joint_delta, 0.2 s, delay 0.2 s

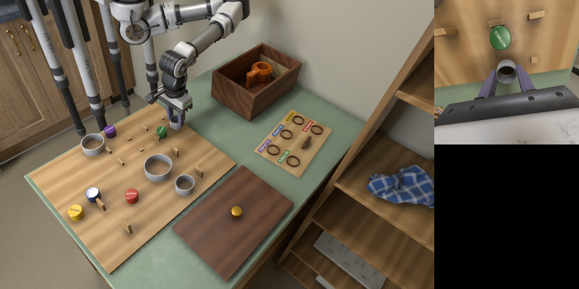R joints -52 101 89 142 82 82 2, 525 -98 45, -1 0 -100, -100 1 1, 41. Torso joints 624. Base. Camera 1053 -613 770, -37 54 -76, 78 62 7

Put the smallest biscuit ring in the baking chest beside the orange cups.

R396524376471389566620497 B500500500
